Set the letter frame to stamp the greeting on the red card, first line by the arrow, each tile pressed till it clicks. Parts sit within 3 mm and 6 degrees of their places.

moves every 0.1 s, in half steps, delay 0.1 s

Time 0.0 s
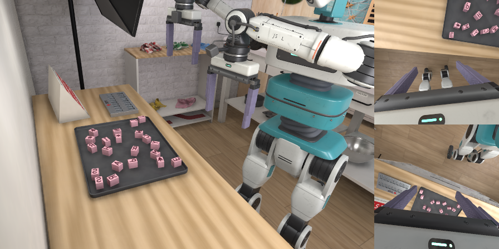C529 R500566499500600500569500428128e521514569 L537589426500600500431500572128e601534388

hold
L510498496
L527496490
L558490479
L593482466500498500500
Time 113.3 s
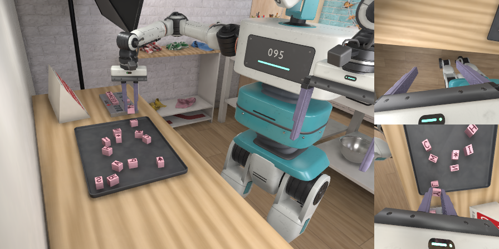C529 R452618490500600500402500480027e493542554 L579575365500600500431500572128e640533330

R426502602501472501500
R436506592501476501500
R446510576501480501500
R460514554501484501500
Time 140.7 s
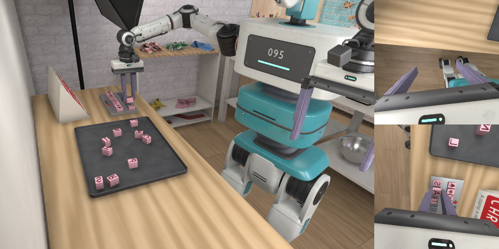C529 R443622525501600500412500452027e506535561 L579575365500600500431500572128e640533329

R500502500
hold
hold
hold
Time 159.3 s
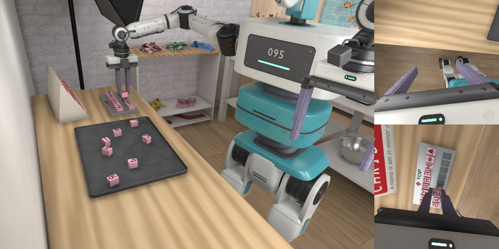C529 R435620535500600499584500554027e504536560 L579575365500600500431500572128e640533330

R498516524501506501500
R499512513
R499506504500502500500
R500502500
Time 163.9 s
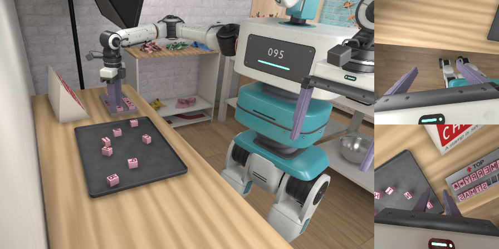C529 R436619492500600501510499600042e486547547 L579575365500600500431500572128e640533329

R506502378499432501500
R506502381500432500500
R506508393500440500500
R503512410499450501500
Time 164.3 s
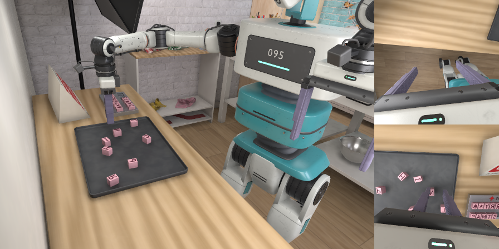C529 R437620465501600501458500591042e475555529 L579575365500600500431500572128e640533329

R503518435499464501500
R502522456499476501500
R502520476500488500500
R501516490499494499500
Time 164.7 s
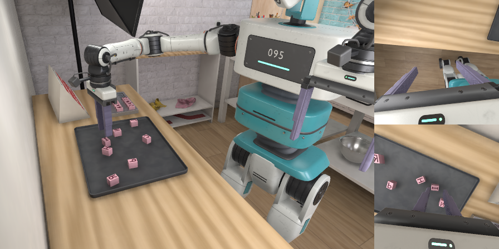C529 R437623450500600500434500575042e471558517 L579575365500600500431500572128e640533329

R500508497
R500504500
hold
hold
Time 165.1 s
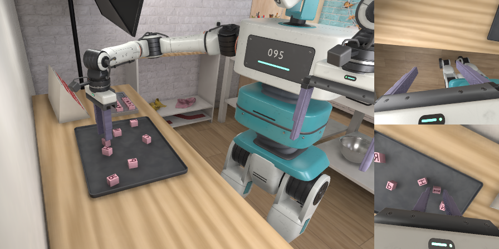C529 R438625448500600500432500573042e471559516 L579575365500600500431500572128e640533329

hold
R500512500
R500524500
R500526500
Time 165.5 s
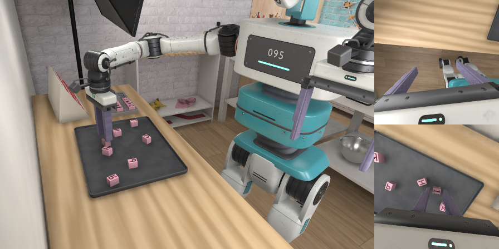C529 R438627448500600500432500573042e471560516 L579575365500600500431500572128e640533329

R500520500
R500514500
R500508500500500500460
R500502500500500500460
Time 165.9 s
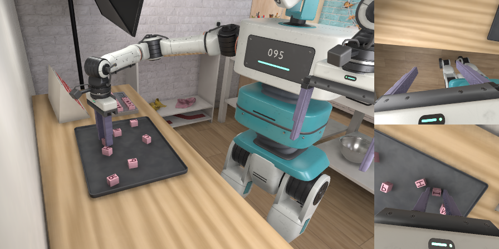C529 R438631449501600500432500573042e471561516 L579575365500600500431500572128e640533329

R500500500500500500460
R500500500500500500460
hold
hold
R499496499
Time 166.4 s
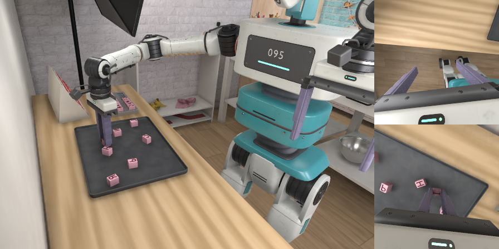C529 R438631449501600500432500573027e471561516 L579575365500600500431500572128e640533329

R499480499
R500462500
R501454507501504501500
R500454517500510500500
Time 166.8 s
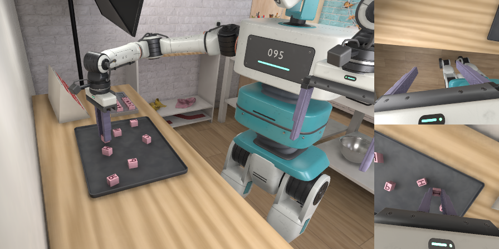C529 R438626449500600500432500573027e471560516 L579575365500600500431500572128e640533329

R497464542500522500500
R494476568500534500500
R493486595500550500500
R492494615501560499500
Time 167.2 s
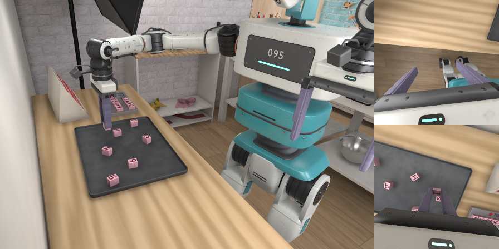C529 R437619460499600500448500586027e473556524 L579575365500600500431500572128e640533329

R491498627500566497500
R490500631500570500500
R491500633500572500500
R491500633501572499500
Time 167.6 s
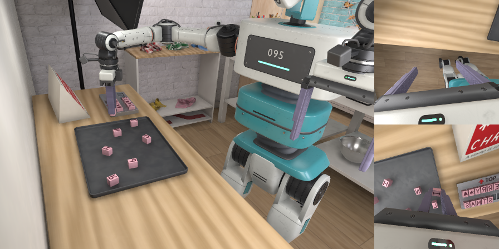C529 R435618488500600500498500600027e483550542 L579575365500600500431500572128e640533330

R490500634501572499500
R491500636501570499500
R490500637501570501500
R490502631501570501500e545474531
